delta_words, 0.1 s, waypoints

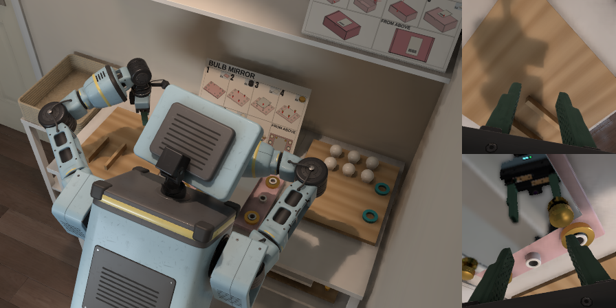R -65 1383 1153, -20 95 26, -77 1 -64, 63. L -280 1297 1366, 0 100 1, 8 1 -100, 43. Base. Camera 1470, 2 74 68, 100 -2 0

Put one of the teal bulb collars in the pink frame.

R right 118 up 1 away 1 tipnear 6 ccw 10 tipright 6 L right 1 tipaway 0 B500500500
